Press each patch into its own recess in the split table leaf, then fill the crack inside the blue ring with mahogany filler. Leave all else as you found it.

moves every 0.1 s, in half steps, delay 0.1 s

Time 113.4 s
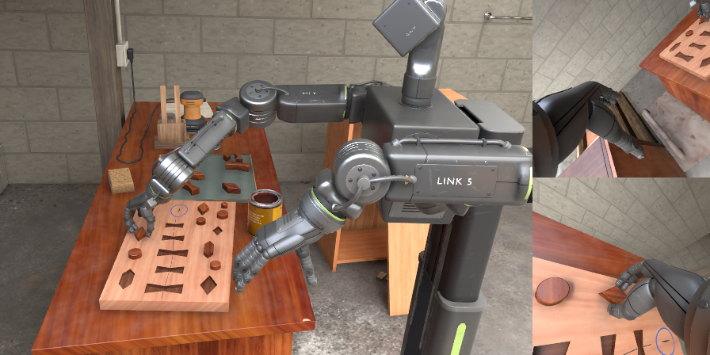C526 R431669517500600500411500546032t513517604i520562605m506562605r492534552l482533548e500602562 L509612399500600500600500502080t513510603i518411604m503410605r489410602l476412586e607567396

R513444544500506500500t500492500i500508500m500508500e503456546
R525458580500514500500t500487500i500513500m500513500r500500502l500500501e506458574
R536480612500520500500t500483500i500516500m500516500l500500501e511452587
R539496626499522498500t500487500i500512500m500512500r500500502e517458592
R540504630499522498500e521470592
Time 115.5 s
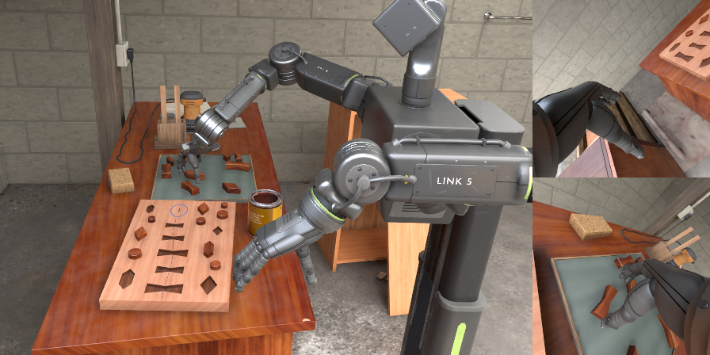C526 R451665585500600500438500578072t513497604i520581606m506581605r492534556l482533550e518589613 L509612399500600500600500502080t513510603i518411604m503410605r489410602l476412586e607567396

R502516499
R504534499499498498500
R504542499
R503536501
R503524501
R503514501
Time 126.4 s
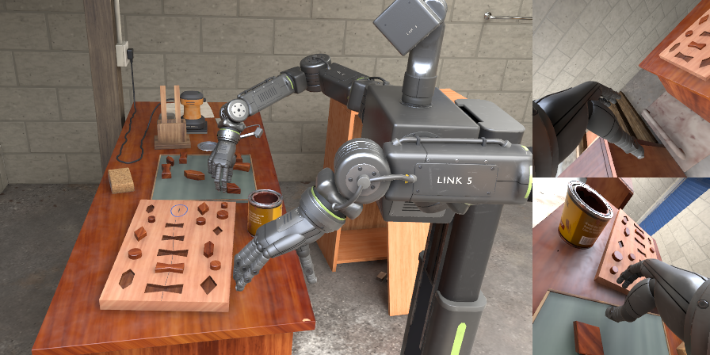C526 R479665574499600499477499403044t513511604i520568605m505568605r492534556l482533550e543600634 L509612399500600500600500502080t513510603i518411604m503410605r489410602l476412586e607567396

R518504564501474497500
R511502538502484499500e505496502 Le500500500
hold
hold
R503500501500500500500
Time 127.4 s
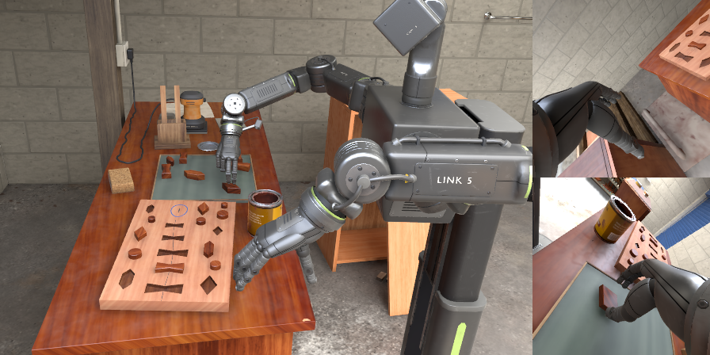C526 R482667587500600500495500400044t513511604i520568605m505568605r492534556l482533550e547601635 L509612399500600500600500502080t513510603i518411604m503410605r489410602l476412586e607567396

R500534500
R502524499
R504514499
hold
hold
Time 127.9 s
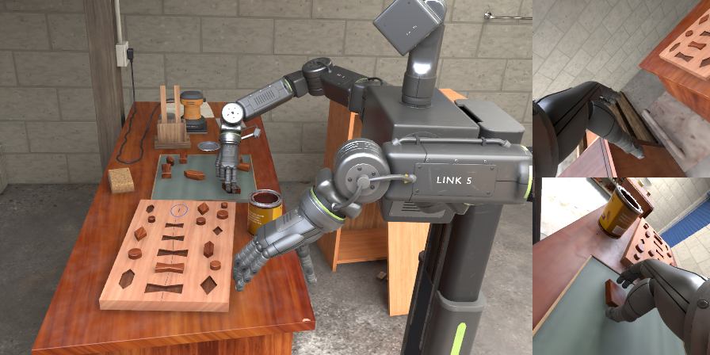C526 R482673587501600499496499400044t513511604i520568605m505568605r492534556l482533550e545603634 L509612399500600500600500502080t513510603i518411604m503410605r489410602l476412586e607567396

hold
Rt500505500i500495500m500495500
hold
Rt500505500i500495500m500495500
Rt500504500i500495500m500495500
Rt500504500i500495500m500495500
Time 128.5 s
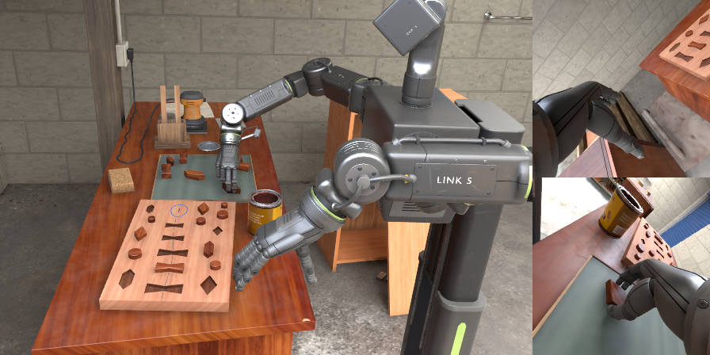C526 R482673587501600499496499400034t513516605i520563605m505562605r492534556l482533550e545603634 L509612399500600500600500502080t513510603i518411604m503410605r489410602l476412586e607567396

Rt500504500i500495500m500495500
Rt500499500i500495500m500495500
Rt500503499i500499499m500499499
Rt500509498i499498499m500498498r500500498l500500498
Rt501515497i499497499m500497498l501500498
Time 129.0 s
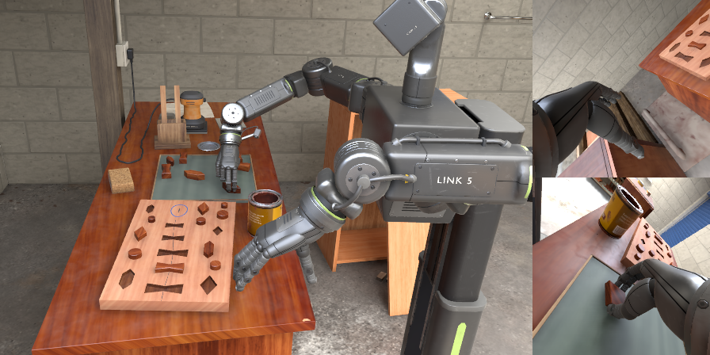C526 R482673587501600499496499400029t513516605i520558605m505558606r492534556l482533550e545603634 L509612399500600500600500502080t513510603i518411604m503410605r489410602l476412586e607567396

R502488499i499495499m500495498r500500497
R502468499t501511498m500494499l501500498
R500446487501504502500i500494499r500500498
R500428464500510500500r500500498l500500498
R500434432500518500500r500500498l500500498e497476497
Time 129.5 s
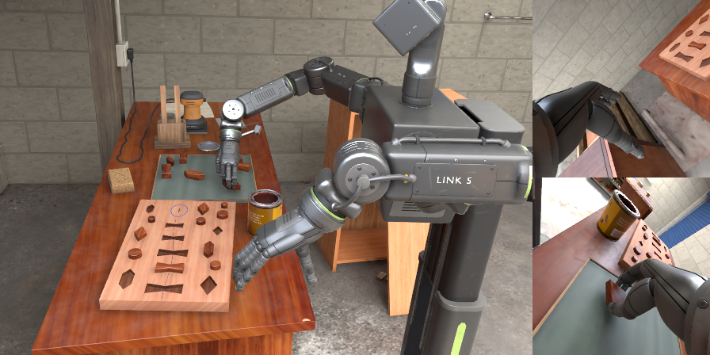C526 R482667586500600500494500400027t513519604i520559605m506559605r492534552l483533547e546601635 L509612399500600500600500502080t513510603i518411604m503410605r489410602l476412586e607567396

R500458401500524500500e480478490
R499484380500530500500r500500498l500501498e462480481
R498496370500532500500e449482473
R499498367498534501500e442478467
R501498367498534501500r500501498l500501498e433476458
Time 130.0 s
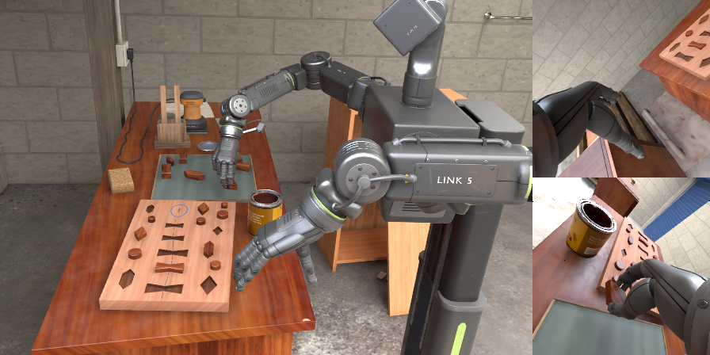C526 R481661566501600501477501403027t513519604i520559605m506559605r492534550l482534545e541597632 L509612399500600500600500502080t513510603i518411604m503410605r489410602l476412586e607567396

R501500367498534501500e424466446
R501498367498532501500
R501500367497532503500
R501500367497532503500r500501499
R499500367499534503500
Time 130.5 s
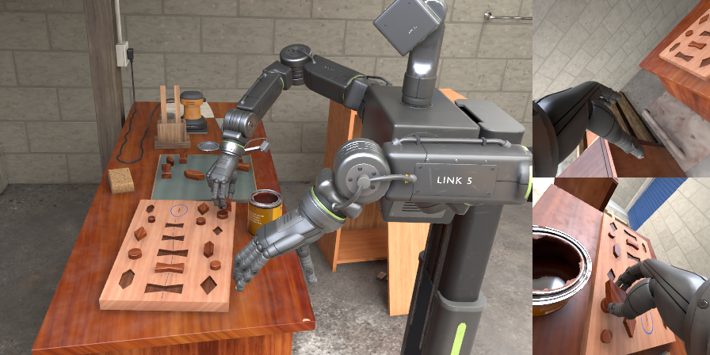C526 R481661538501600501454501411027t513519604i520559605m506559605r492534548l482535543e524591619 L509612399500600500600500502080t513510603i518411604m503410605r489410602l476412586e607567396

R499500367498534501500
R499500367498534501500e427518385
R499500367496534501500e434520377
R499498367499534503500
R499498367499534503500
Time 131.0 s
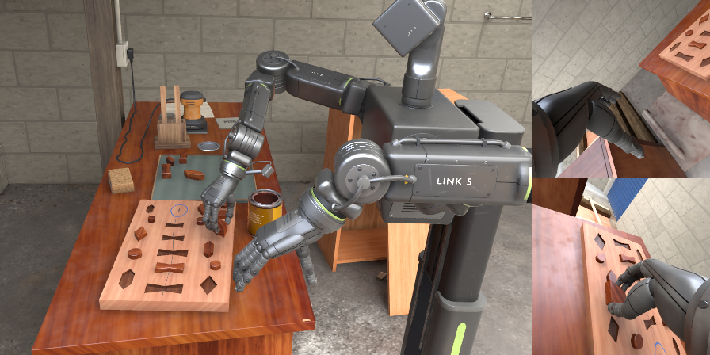C526 R480661506501600500432501427027t513519604i520559605m506559605r492535547l482535543e505593591 L509612399500600500600500502080t513510603i518411604m503410605r489410602l476412586e607568396

R499500367499534503500
R499500367499534503500e474520357
R501508379499530503500e486524365
R502518400499524503500e495526381
R501530430499516503500e501528417
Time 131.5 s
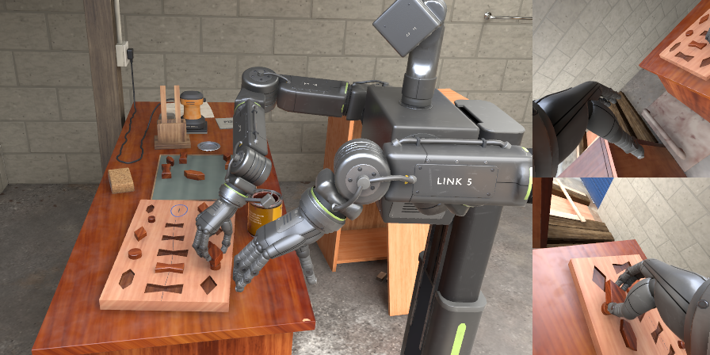C526 R479661481501600500417501444027t513519604i520559605m506559605r492535547l482535543e500596567 L509612399500600500600500502080t513510603i518411604m503410605r489410602l476412586e607567396

R500536458
R501530478
R501518491
hold
hold
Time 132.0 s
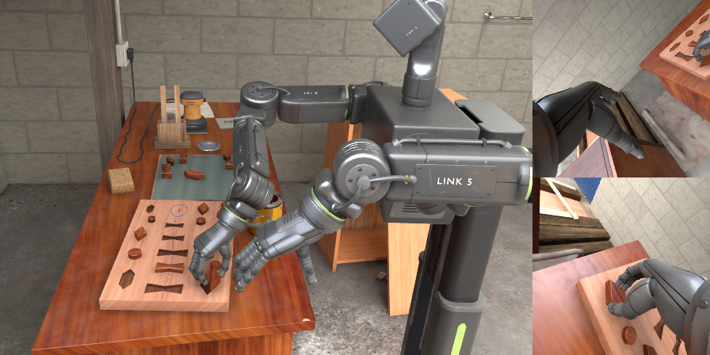C526 R479667470500600500413500450027t513519604i520559605m506559605r492535547l482535543e500601555 L509612399500600500600500502080t513510603i518411604m503410605r489410602l476412586e607567396

hold
R497498503
R491500503
R491502503
R495502504
R499504503
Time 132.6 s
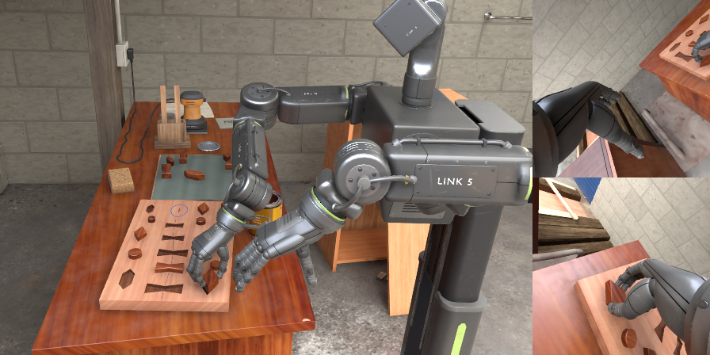C526 R478668470500600500413500450027t513519604i520559605m506559605r492535547l482535543e500602555 L509612399500600500600500502080t513510603i518411604m503410605r489410602l476412586e607567396

R501504502
R503506501
R503506503
hold
R503502503t502511498m499494498r499501500
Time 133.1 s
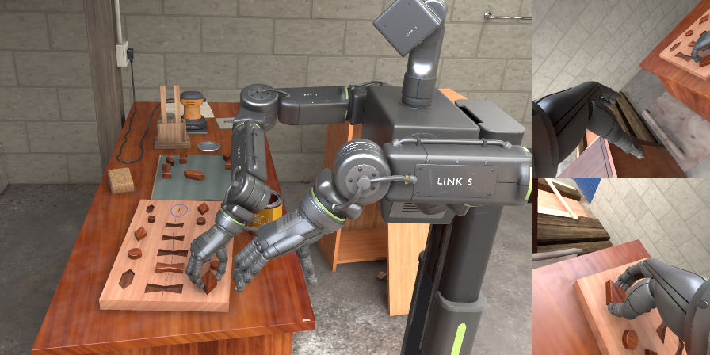C526 R477669470500600500413500450027t513519604i520559605m506559605r492535547l482535543e500603555 L509612399500600500600500502080t513510603i518411604m503410605r489410602l476412586e607567396

hold
hold
R503502501
R503506501
R503508501
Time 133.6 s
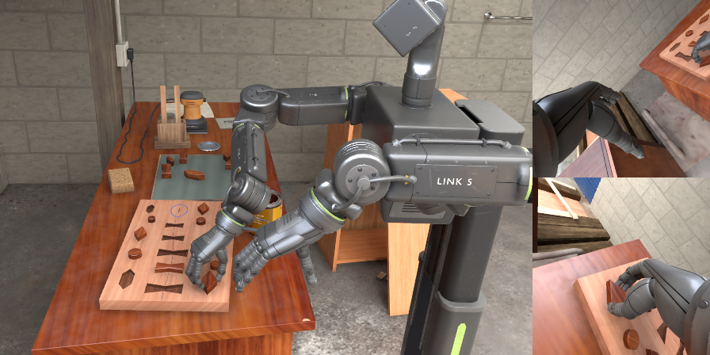C526 R477670470500600500413500450027t513519604i520559605m505559605r491536547l482535543e500603555 L509612399500600500600500502080t513510603i518411604m503410605r489410602l476412586e607567396

R503506503
R503500503
R503498503t501508498i499496499m500495498
Rt500503500i500498500m500498500
Rt500499500i500501500m500501500
Rt500499500i500501500m500501500
Rt500498500i500502500m500502500
R501498502t500497500i500502500m500502500
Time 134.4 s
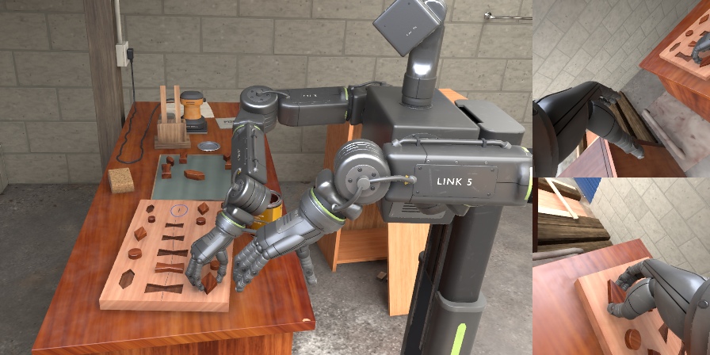C526 R477671470500600500413500450031t513517604i520561605m505561605r491536547l482535543e500604555 L509612399500600500600500502080t513510603i518411604m503410605r489410602l476412586e607567396

Rt500497500i500503500m500503500
Rm500503500r500500501l500500501
Ri500502500r500499504l500499503
Rr500499503l500498505
R503494503r500499505l500499503
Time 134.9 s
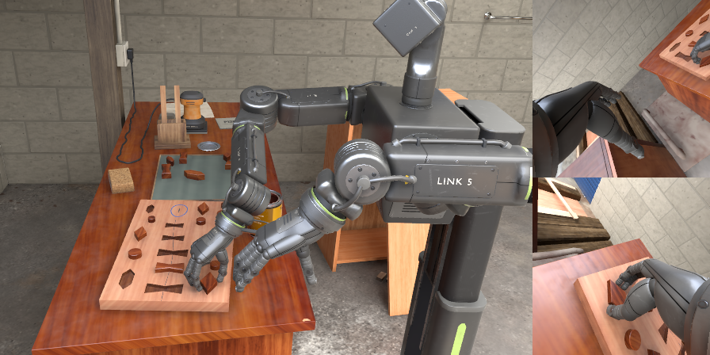C526 R477671470500600500413500450037t513514604i520564605m505564605r491535550l481534546e500604555 L509612399500600500600500502080t513510603i518411604m503410605r489410602l476412586e607567396

R503472503r500500503
R502448512t500498500i500502500m500502500r500501503l501500501
R504444547t500492500i500508500m500508500r500500502e497460546
R504456587500498500500t500487500i500513500m500513500l501500501e498458587
R507476620t500483500i500516500m500517500l500500501
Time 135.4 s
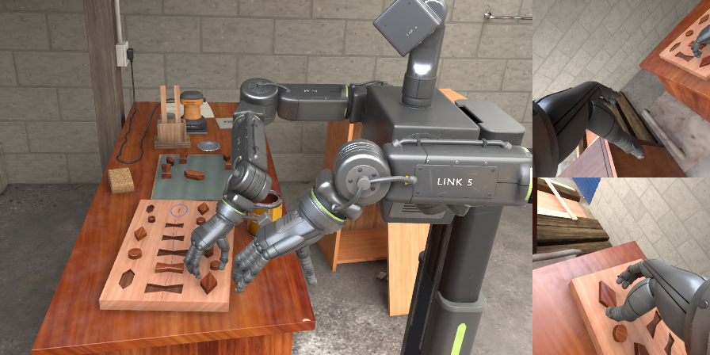C526 R477663474499600500413499450046t513510605i520569606m505569606r491535554l482533548e500600558 L509612398500600500600500502080t513510603i518411604m503410605r489410602l476412586e607567396

R508492635t500482499i499514500m500517500r500499501l500500501
R509500638i499509499m500512499l500500501
R509504638i500506499l500500501e530490625
R509504637i500503499e540488622
R509504637m500501500e550490622
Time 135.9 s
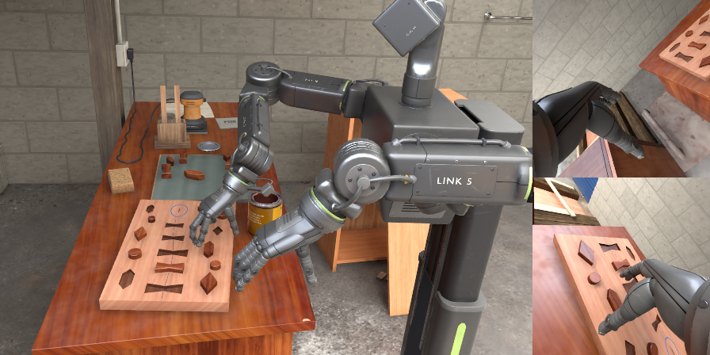C526 R479662502499600499414499449080t513490603i520586605m505589605r491534555l482533549e503596585 L509612399500600500600500502080t513510603i518411604m503410605r489410602l476412586e607567396

R509504638l501500501e561494623
R510504640e573496621
R508504641e582496616
R507504639e589496607
R507504639501504497500e597502598
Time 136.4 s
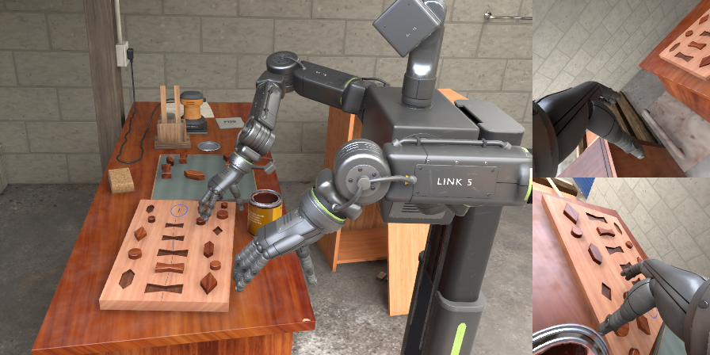C526 R480662532499600499414499449080t513490603i520589604m505590605r491534555l482533550e516595612 L509612399500600500600500502080t513510603i518411604m503410605r489410602l476412586e607568396

R509506638501510497500e602506588
R509504637502518499500e605512578
R509502637500526500500e608512569
R509504637502532499500
R509504637502534499500
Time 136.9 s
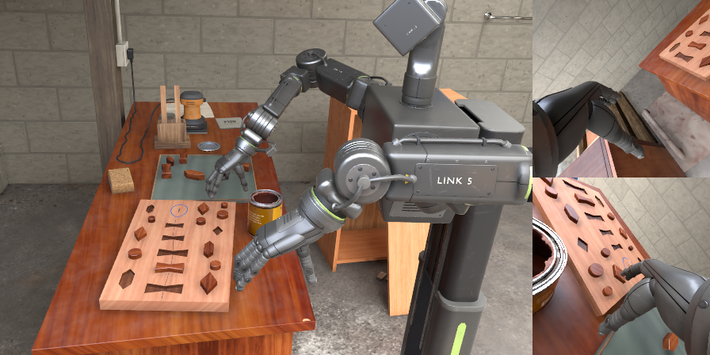C526 R481663561500600499409500459080t513490603i520589604m505590605r491534555l482533550e539596631 L509612399500600500600500502080t513510603i518411604m503410605r489410602l476412586e607567396

R509504637502536499500
R507504637502536499500
R507504637502536499500
R509504637502536499500
R509504637500536500500
